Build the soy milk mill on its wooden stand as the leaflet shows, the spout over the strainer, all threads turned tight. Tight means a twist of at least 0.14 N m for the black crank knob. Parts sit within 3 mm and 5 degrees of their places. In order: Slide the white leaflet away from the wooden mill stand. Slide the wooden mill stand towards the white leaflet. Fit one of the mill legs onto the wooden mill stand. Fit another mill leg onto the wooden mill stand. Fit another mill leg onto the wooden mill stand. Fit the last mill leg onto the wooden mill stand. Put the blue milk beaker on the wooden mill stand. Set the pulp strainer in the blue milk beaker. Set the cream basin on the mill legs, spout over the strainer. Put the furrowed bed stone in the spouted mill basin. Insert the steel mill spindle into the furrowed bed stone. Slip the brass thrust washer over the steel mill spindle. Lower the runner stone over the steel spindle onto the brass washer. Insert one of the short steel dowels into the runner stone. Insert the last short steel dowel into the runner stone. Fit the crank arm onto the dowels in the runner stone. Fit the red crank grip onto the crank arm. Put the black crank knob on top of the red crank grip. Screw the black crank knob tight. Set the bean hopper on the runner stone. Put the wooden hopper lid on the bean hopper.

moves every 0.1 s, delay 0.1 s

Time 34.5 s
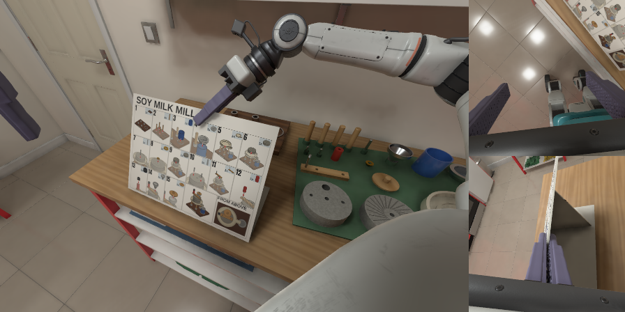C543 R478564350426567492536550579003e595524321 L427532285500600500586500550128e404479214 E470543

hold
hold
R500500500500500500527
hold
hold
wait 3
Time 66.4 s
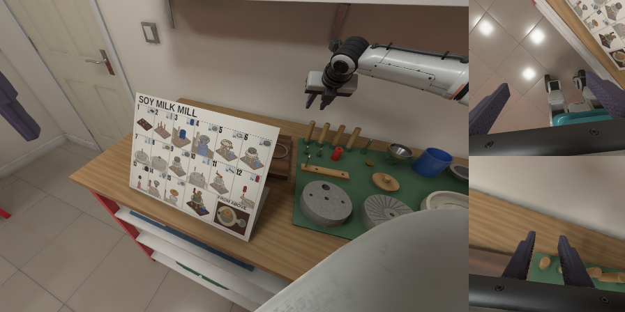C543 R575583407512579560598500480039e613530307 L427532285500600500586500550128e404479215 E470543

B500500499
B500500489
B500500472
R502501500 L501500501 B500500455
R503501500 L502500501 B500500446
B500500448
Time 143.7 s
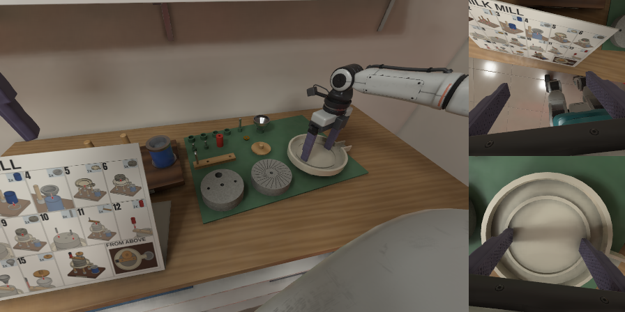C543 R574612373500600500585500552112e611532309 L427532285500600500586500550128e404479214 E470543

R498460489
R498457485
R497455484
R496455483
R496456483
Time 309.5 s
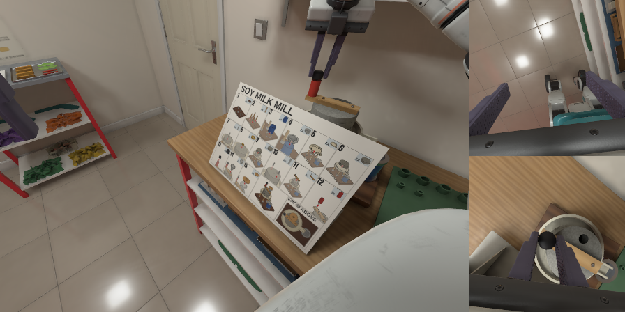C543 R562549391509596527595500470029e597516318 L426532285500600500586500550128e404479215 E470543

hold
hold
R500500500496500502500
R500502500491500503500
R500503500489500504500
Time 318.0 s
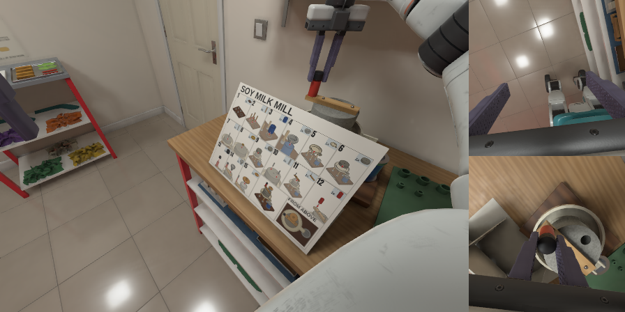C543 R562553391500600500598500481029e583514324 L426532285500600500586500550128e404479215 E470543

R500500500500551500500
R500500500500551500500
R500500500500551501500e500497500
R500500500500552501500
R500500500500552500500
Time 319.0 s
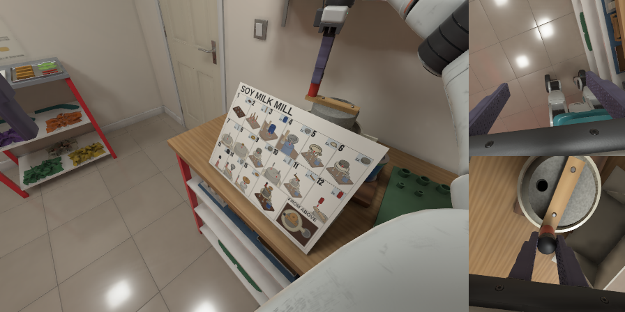C543 R562553391500600500446500416029e583513324 L426532285500600500586500550128e404479215 E470543

R500500500500529500500
R500500500500510500500
hold
hold
R500500500500500500510
hold
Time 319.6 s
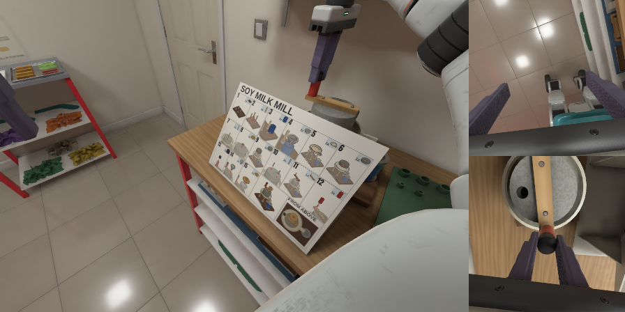C543 R562553391500600500420500440029e583514324 L426532285500600500586500550128e404479215 E470543

hold
hold
R500500500500496500500
R500500500500478500500
R500500500500460500500
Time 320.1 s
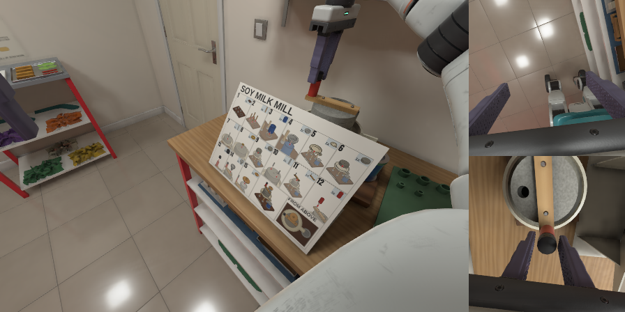C543 R562553391500600500429500430039e583514324 L426532285500600500586500550128e404479215 E470543

R500500500500451500500e501498499
R500500500500449500500
R500500500500448500500
R500500500500448500500
R500500500500449500500
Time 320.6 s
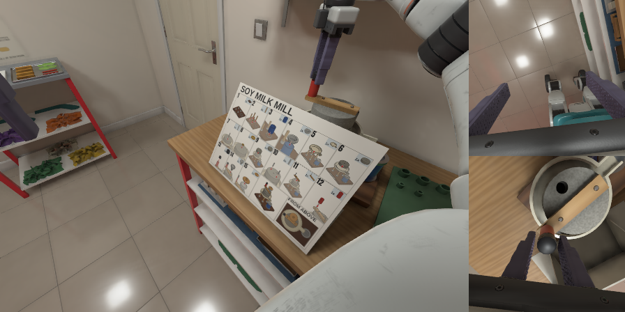C543 R562553391500600500516500401039e583514324 L426532285500600500586500550128e404480215 E470543

R500500500500449500500e500498499
R500500500500449500500
R500499500500449500500
R500500500499449500500
R500501500500448500500
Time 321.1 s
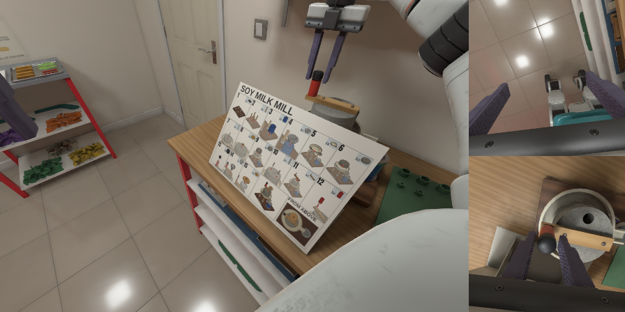C543 R562553391500600500590500457039e583514324 L426532285500600500586500550128e404479215 E470543

R499500500500448500500e501498498
R500500500500449499500
R500499500500449500500
R500500500500449500500
R500501500500449500500
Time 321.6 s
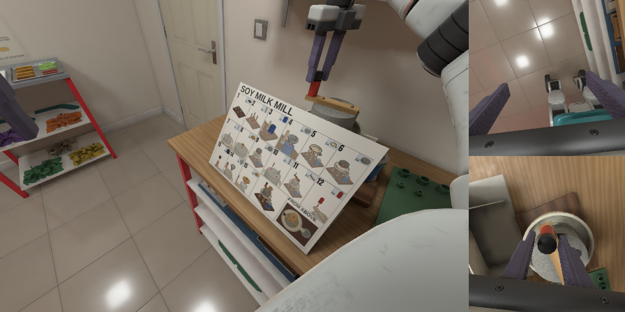C543 R562553391500600500591500542039e583514324 L426532285500600500586500550128e404479215 E470543

R500500500500452500500
R500500500500470500500
R500500500500489500500
hold
R500500500500501500461
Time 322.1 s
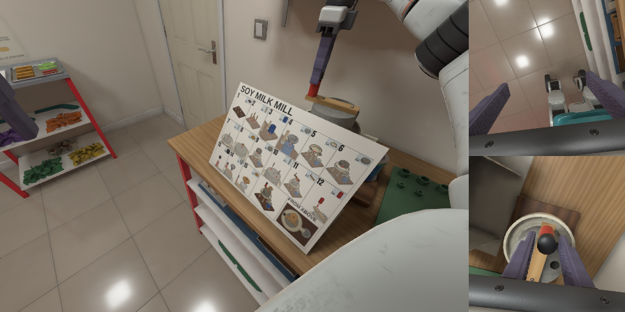C543 R562553391500600500554500584039e582515325 L426532285500600500586500550128e404480215 E470543

hold
hold
hold
hold
hold
R500500500500503500500e501497498
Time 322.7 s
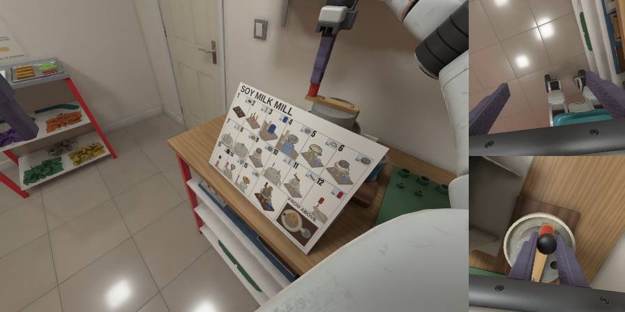C543 R562553391500600500555500583029e582515325 L426532285500600500586500550128e404480215 E470543

R500500500500521500500e501496498
R500500500500541500500
R500500500500550500500
R500500500500551500500
R500500500500551500500
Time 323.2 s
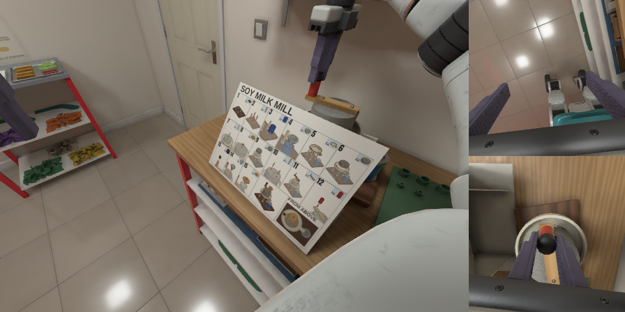C543 R562553391500600500589500546029e583514324 L426532285500600500586500550128e404479215 E470543

R500500499500551500500e501498500
R500500499500552500500
R500500500500552500500
R500500500499551500500
R500500500499551500500
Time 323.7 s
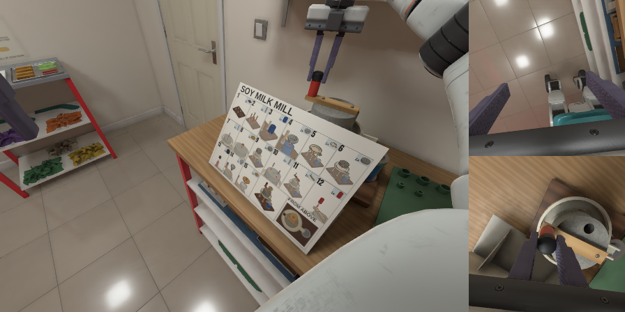C543 R562553391500600500588500453029e583514324 L426532285500600500586500550128e404479215 E470543

R500500500500552500500e500498499
R500500499500552500500
R500500500500551500500
R500500500500551500500
R500500500500551500500e501499499
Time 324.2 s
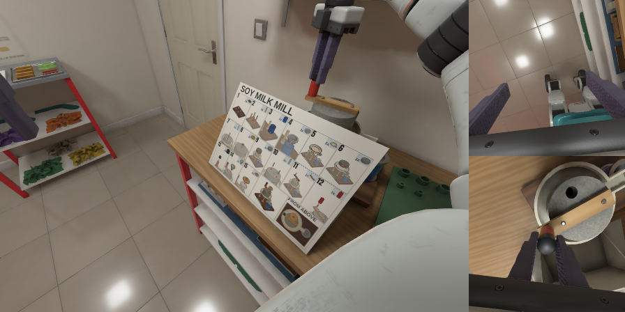C543 R562553391500600500501500400029e582514324 L426532285500600500586500550128e404480215 E470543

R500500500501551500500
R500500500501552500500
R500500500500548500500
R500500500500530501500
R500500500500511500500
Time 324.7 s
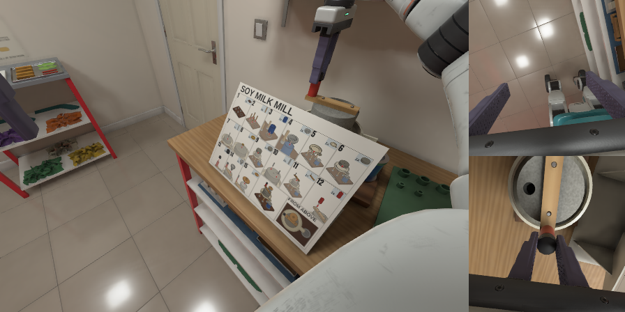C543 R562553391500600500422500437029e583514324 L426532285500600500586500550128e404480215 E470543

R500500500
hold
R500500500500500501510
hold
hold
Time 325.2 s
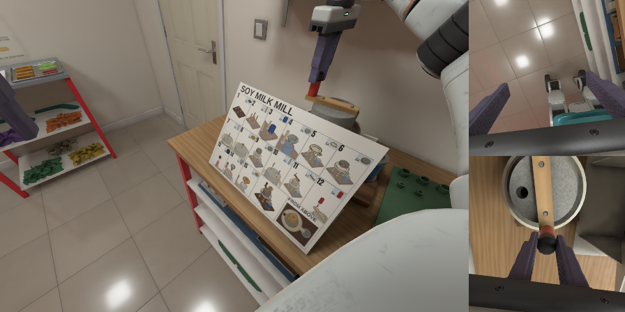C543 R562553391500600500419500441029e583514324 L426532285500600500586500550128e404480215 E470543

hold
hold
hold
R500500500500496500500
R500500500500478500500e500496499
R500500500500459500500
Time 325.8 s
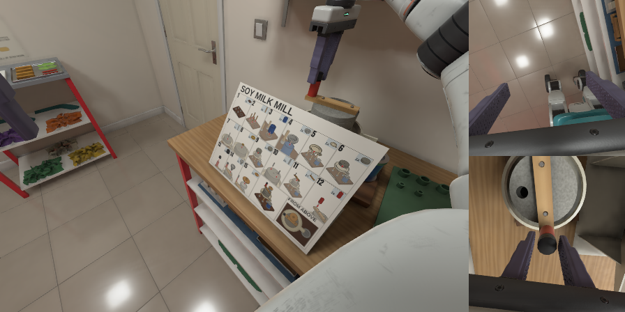C543 R562554391500600500424500436039e583514324 L426532285500600500586500550128e404480215 E470543

R500500500500451500500
R500500500500449500500
R500500500500448500500
R500500500500448500500e500498499
R500500500500449500500
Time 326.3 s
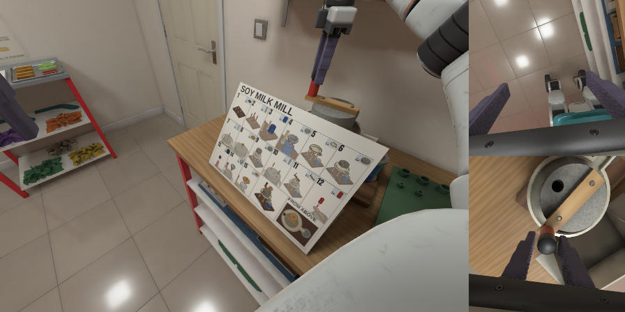C543 R562554391500600500507500400039e583514324 L426532285500600500586500550128e404479215 E470543

R500500500500449500500
R500500500500449500500
R500500500500449500500
R500500500500449500500e500498499
R500500500500448500500
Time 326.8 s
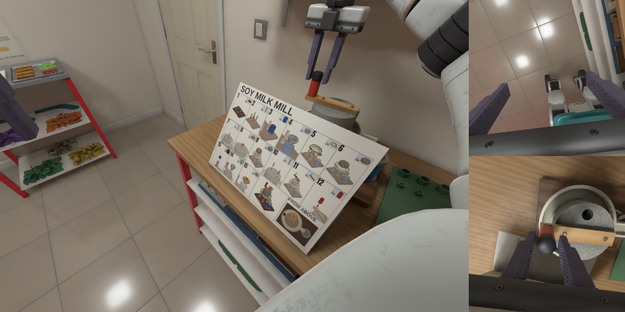C543 R562554391500600500586500449039e583514324 L426532285500600500586500550128e404480215 E470543

R500499500500448500500
R500500500500449500500
R500501500500449500500
R500500500500449500500e500498499
R500500500500449500500
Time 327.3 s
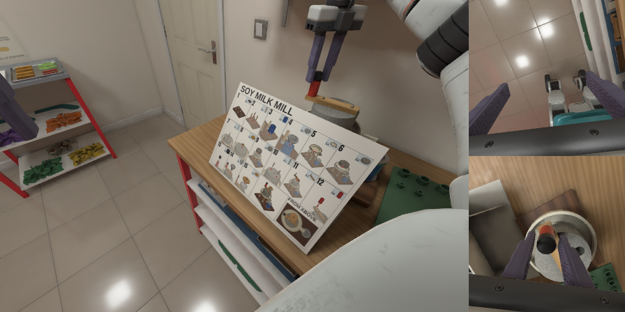C543 R562554391500600500591500542039e583514324 L426532285500600500586500550128e404479215 E470543

R500499500501452500500
R500501500500470500500
R500500500500489500500
hold
R500500500500500500461
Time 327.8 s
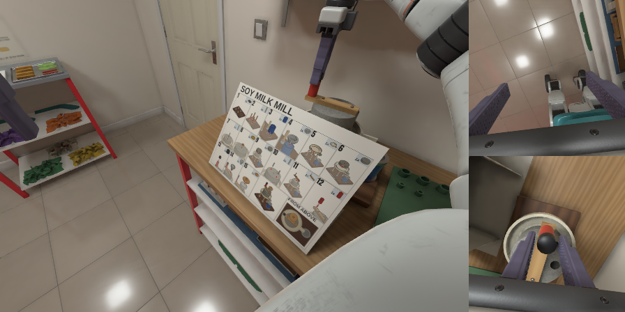C543 R562554391500600500554501584039e583514324 L426532285500600500586500550128e404480215 E470543

R500500500500501500500
hold
hold
R500500500500504500500
R500500500500521500500
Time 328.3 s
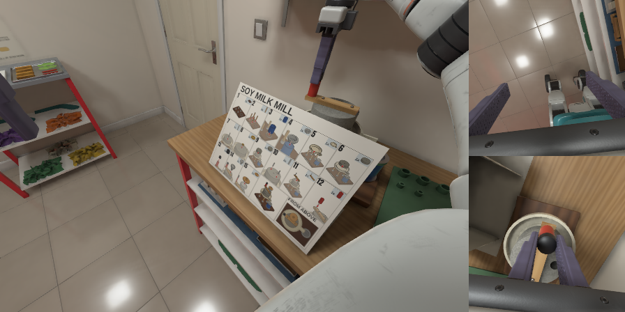C543 R562553391500600500555500584029e583514324 L426532285500600500586500550128e404480215 E470543

R500500500500541500500
R500500500500550500500e500498500
R500500500500549500500
R500500500500537500500
R500500500500524500500
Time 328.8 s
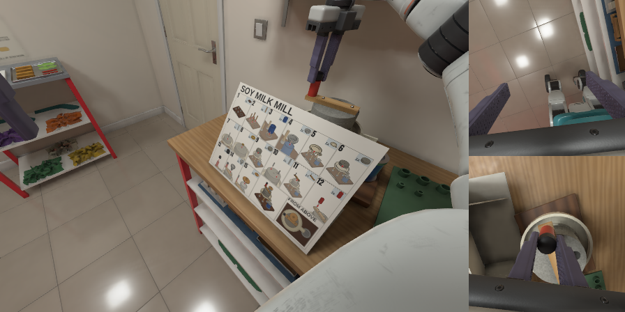C543 R562553391500600500597500523029e583514324 L426532285500600500586500550128e404479215 E470543

R500500500500518500500
R500500500500517500500
R501500500499517500500
R500500500499519500500
R500500499500531500500e501497500
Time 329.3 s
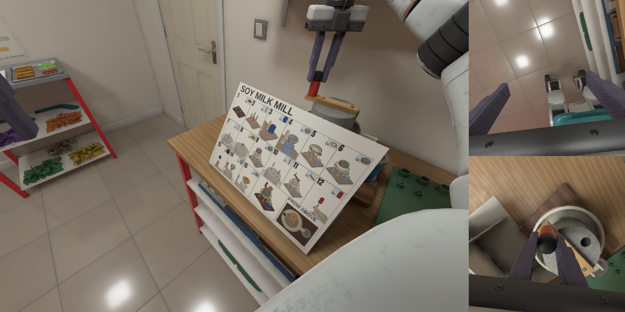C543 R562554391500600500599500488029e582514324 L426532285500600500586500550128e404479215 E470543

R500500499500544499500
R500500499500550500500
R500500500500549500500
R500500500500537500500
R500500500500524500500
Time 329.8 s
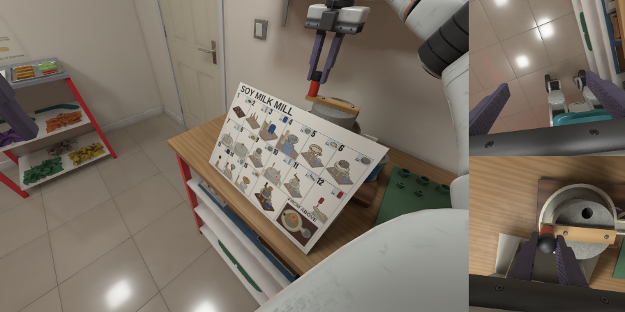C543 R562554391500600500565500424029e583514324 L426532285500600500586500550128e404479215 E470543

R500500500500518500500e500497499
R500500500500517500500
R500500500500517500500
R500500500500519500500
R500500500500531500500
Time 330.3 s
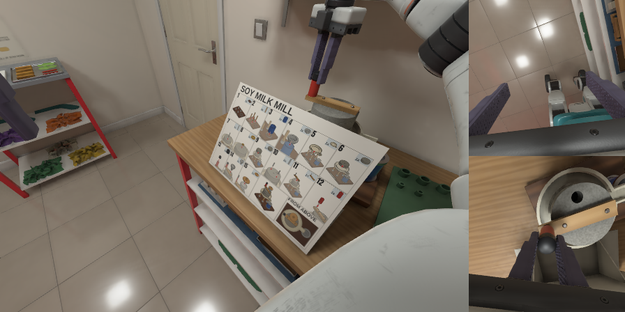C543 R562554391500600500528500404029e583514324 L426532285500600500586500550128e404479215 E470543

R500500500500544500500
R500500500500550500500e500498499
R499500500500551501500
R500500499500552501500
R500500499500548500500
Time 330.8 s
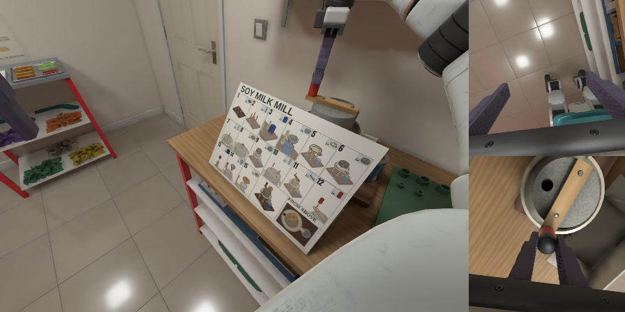C543 R562554391500600500455500411029e583514324 L426532285500600500586500550128e404480215 E470543

R500500500500530500500
hold
hold
R500500500500500500500
R500500500500500500510
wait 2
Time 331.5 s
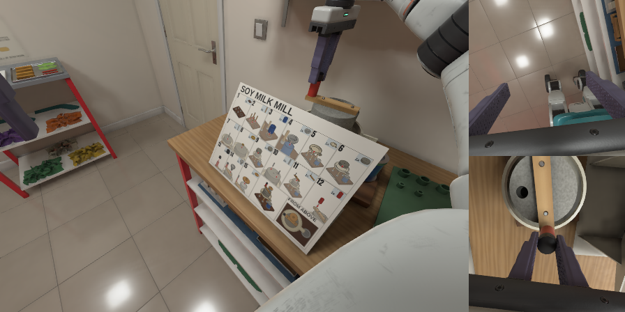C543 R562554391500600500420500440029e583514324 L426532285500600500586500550128e404480215 E470543

hold
hold
hold
R500500500500497500500
R500500500500479500500
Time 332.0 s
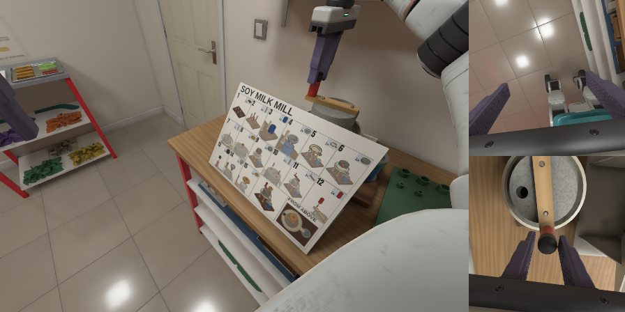C543 R562554391500600500421500439039e583514324 L426532285500600500586500550128e404480215 E470543

R500500500500459500500e500498499
R500500500500450500500
R500500500500449500500
R500501500500449500500
R500501500500449500500
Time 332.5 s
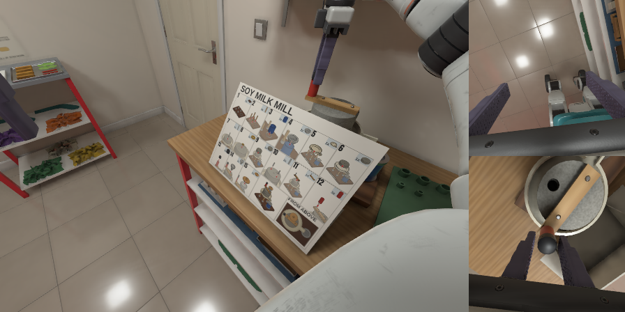C543 R562554391500600500496500400039e583514324 L426532285500600500586500550128e404479215 E470543

R500500500500448500500e500497500
R500499500500448500500
R500499500500449500500
R500501500500449500500
R500501500500449500500
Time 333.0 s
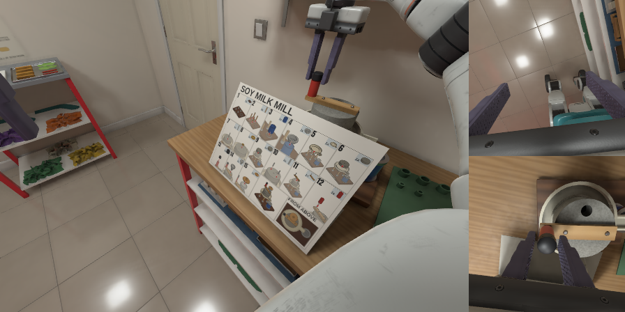C543 R562554391500600500574500433039e583514324 L426532285500600500586500550128e404479215 E470543

R500500500500449500500e499498500
R500499500500449500500
R500499500500448500500
R500501500500448499500
R500501500500449499500
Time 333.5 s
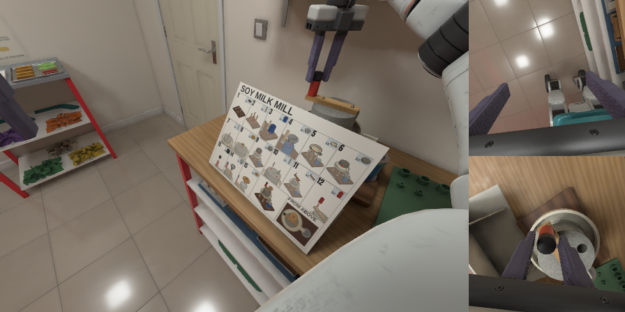C543 R562553391500600500597500524039e583514324 L426532285500600500586500550128e404479215 E470543

R500500500500449500500e500497499
R500499500500452500500
R500499500500470500500
hold
R500500500500499500500
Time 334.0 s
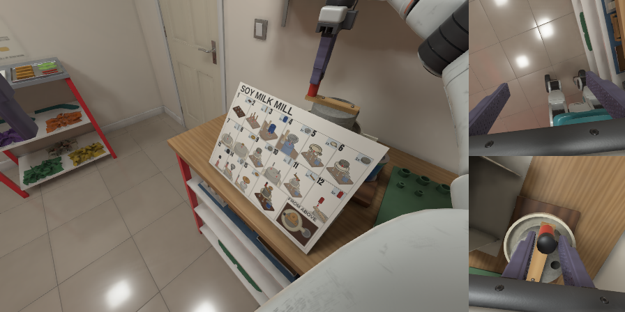C543 R562553391500600500555500584039e583514324 L426532285500600500586500550128e404479215 E470543

R500500500500500500461
hold
hold
hold
hold
hold
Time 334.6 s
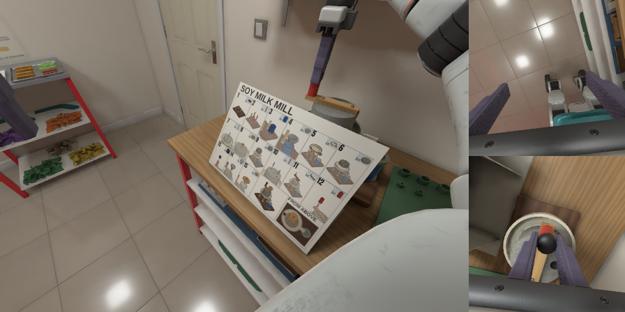C543 R562553391500600500555500584029e583514324 L426532285500600500586500550128e404479215 E470543

R500500500500504500500
R500500500500522500500
R500500500500541500500
R500500500500549500500
R500500500500551500500e501498499
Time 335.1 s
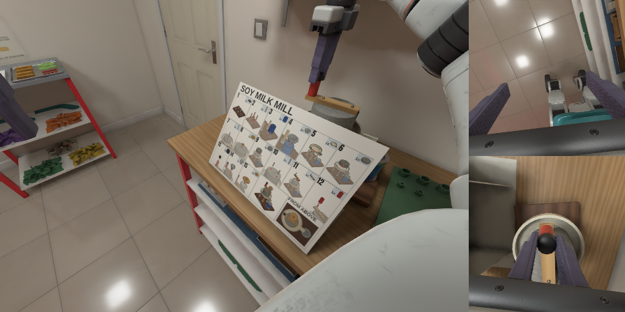C543 R562553391500600500589500546029e583514324 L426532285500600500586500550128e404479215 E470543

R500500500500551500500
R500500500500551500500
R500501500500552500500
R500500500500552500500
R500500500500551500500e500498499
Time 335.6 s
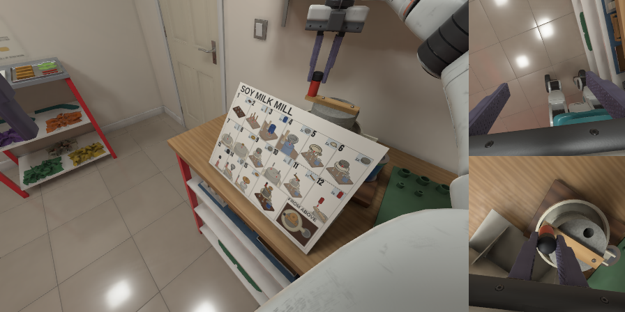C543 R562554391501600500592500462029e583514324 L426532285500600500586500550128e404479215 E470543

R500500500500551501500
R500500500500552501500
R500501500500552500500
R500501500500551500500e501497499
R500500500500551500500
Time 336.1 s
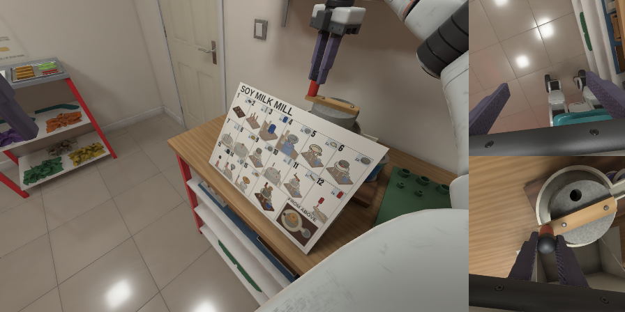C543 R562554391500600500511500401029e583514324 L426532285500600500586500550128e404479215 E470543

R500500500500552500500
R500501500500551500500
R500500500500551500500
R500500500500548500500
R500501500500530500500
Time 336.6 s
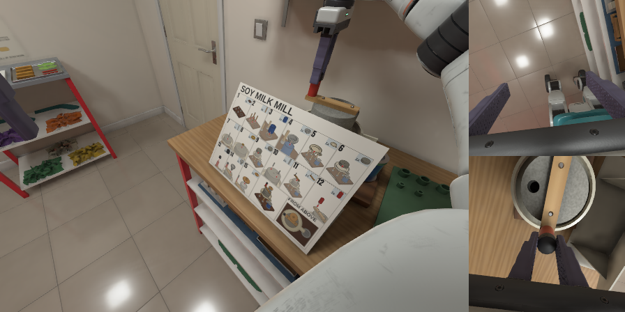C543 R562554391500600500431500427029e583514324 L426532285500600500586500550128e404479215 E470543

R500500500500511500500
hold
hold
R500500499500500500510
hold
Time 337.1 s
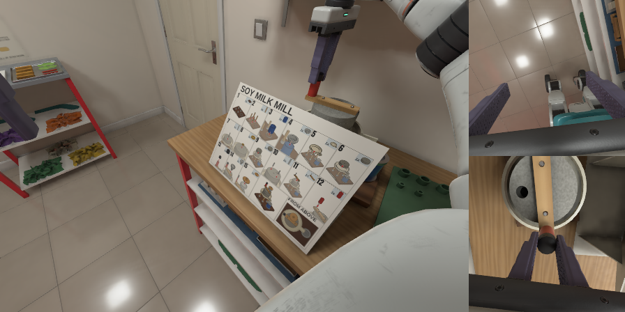C543 R562554391500600500419500441029e583514324 L426532285500600500586500550128e404479215 E470543

hold
hold
hold
hold
R500500500500496500500
R500500500500478500500
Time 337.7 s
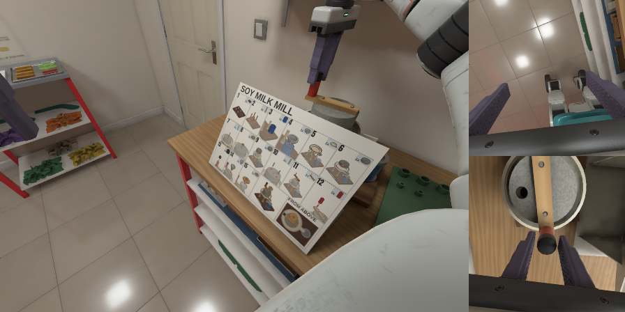C543 R562554391500600500420500440039e583514324 L426532285500600500586500550128e404479215 E470543

R500500500500459500500e501497499
R500500500500450500500
R500500501500449500500
R500501500500449500500
R500501500500449500500
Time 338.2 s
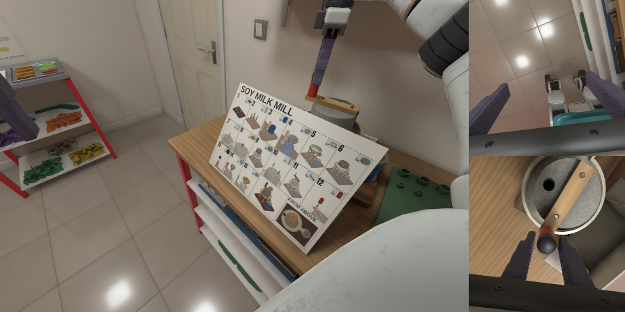C543 R562554391500600500487500401039e583514324 L426532285500600500586500550128e404480215 E470543

R500500500500449500500e500497499
R500500500499448500500
R500499500500448500500
R500500500500449500500
R500500500500449500500
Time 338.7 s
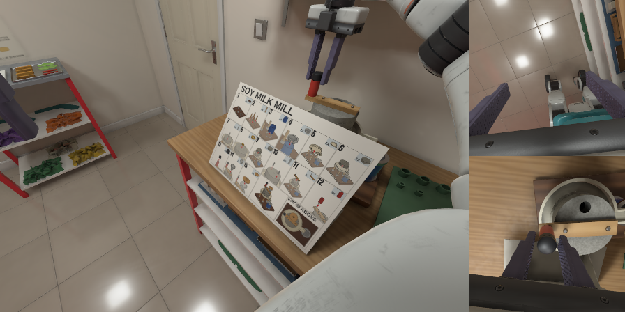C543 R562554391500600500575500433039e583514324 L426532285500600500586500550128e404479215 E470543

R500500500500449500500
R500500500500449500500e500498500
R500500500500449500500
R500500500500448500500
R500501500500448499500
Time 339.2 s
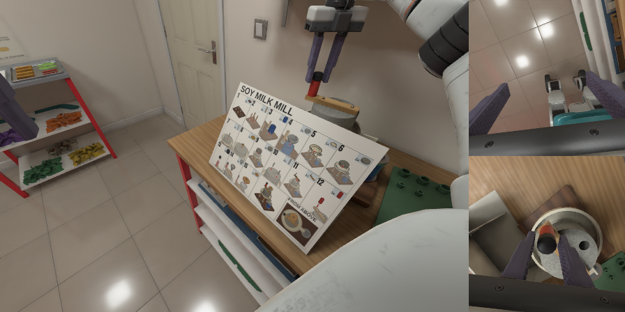C543 R562554391500600500597500524039e583514324 L426532285500600500586500550128e404480215 E470543

R500500500500449500500
R500499500500452500500e500497499
R500500500500470500500
hold
R500500500500499500500
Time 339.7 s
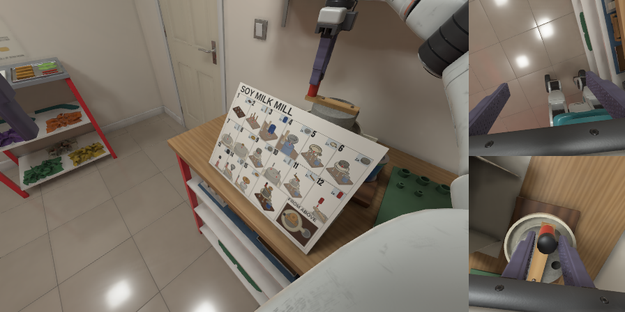C543 R562554391500600500556500583039e583514324 L426532285500600500586500550128e404480215 E470543

R500500500500500500461
hold
hold
hold
hold
hold
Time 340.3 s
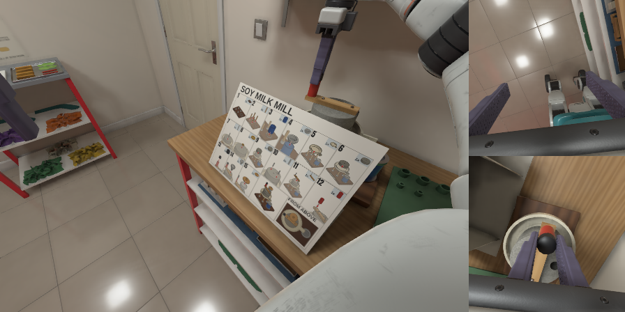C543 R562554391500600500555500584029e583514324 L426532285500600500586500550128e404480215 E470543

R500500500500504500500
R500500500500522500500
R500500500500541500500
R500500500500549500500
R500500500500551500500
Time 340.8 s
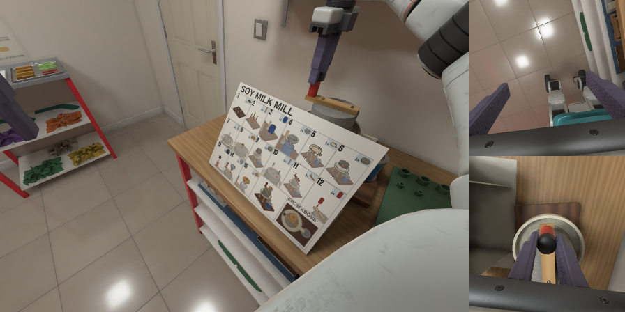C543 R562554391500600500589500546029e583515324 L426532285500600500586500550128e404480215 E470543

R500500500500551500500e500496499
R500500500500551500500
R501500500500552500500
R500500500499552500500
R500500500499551500500
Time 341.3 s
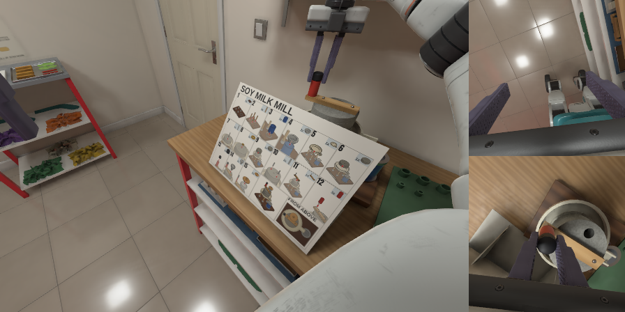C543 R562554391500600500588500453029e583514324 L426532285500600500586500550128e404479215 E470543

R500500500500551500500
R500500499500552500500e502498499
R500500499500552500500
R500500500500551500500
R500500500500551500500
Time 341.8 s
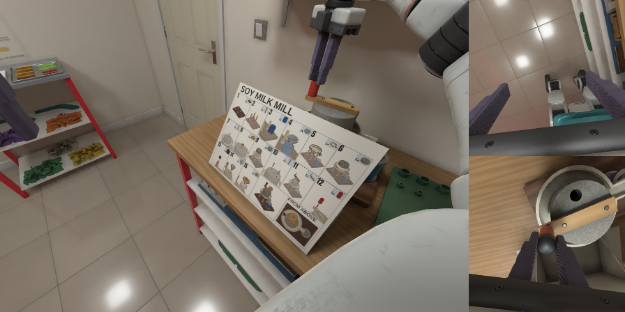C543 R562554391500600500511500401029e583514324 L426532285500600500586500550128e404480215 E470543

R500500500500552500500
R500500500500551500500e500498499
R500500500500551500500
R499500500500548500500
R500500500500530500500
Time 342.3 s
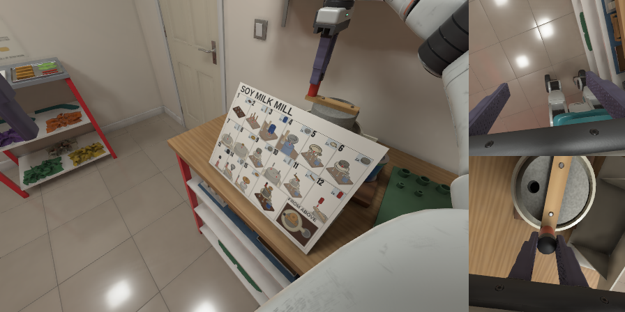C543 R562554391500600500426500433029e583514324 L426532285500600500586500550128e404480215 E470543

R500500500
R500500500500502501500
hold
hold
hold
